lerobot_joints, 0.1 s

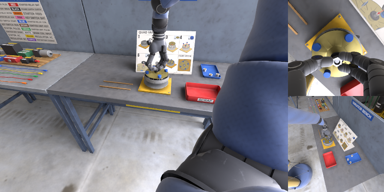R joints -11 147 -15 115 -35 37 -131, 586 -604 115, 1 0 -100, -11 -99 0, 10, tips 0 -17 158, 15 15 160, -15 15 160. Torso joints 536. Base. Head -43 39. Camera 116 -66 483, 57 -53 -63, -68 -73 0
{"j1.pos": -11.5, "j2.pos": 147.3, "j3.pos": -15.3, "j4.pos": 115.0, "j5.pos": -34.9, "j6.pos": 36.7, "j7.pos": -130.9, "grip.pos": 7, "thumb_x.pos": 0.0, "thumb_y.pos": -17.4, "thumb_z.pos": 158.3, "index_x.pos": 15.2, "index_y.pos": 15.4, "index_z.pos": 160.0, "middle_x.pos": -15.2, "middle_y.pos": 15.3, "middle_z.pos": 160.3, "t1.pos": 535.9, "forward.pos": 0.0, "left.pos": 0.0, "turn_left.pos": 0.0, "pan.pos": -42.9, "tilt.pos": 38.8}

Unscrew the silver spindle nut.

{"j1.pos": -10.9, "j2.pos": 145.6, "j3.pos": -14.0, "j4.pos": 115.0, "j5.pos": -37.5, "j6.pos": 36.5, "j7.pos": -148.7, "grip.pos": 0, "thumb_x.pos": 0.0, "thumb_y.pos": -9.1, "thumb_z.pos": 153.9, "index_x.pos": 15.2, "index_y.pos": 4.5, "index_z.pos": 155.0, "middle_x.pos": -15.2, "middle_y.pos": 6.7, "middle_z.pos": 156.1, "t1.pos": 536.3, "forward.pos": 0.0, "left.pos": 0.0, "turn_left.pos": 0.0, "pan.pos": -42.8, "tilt.pos": 38.8}
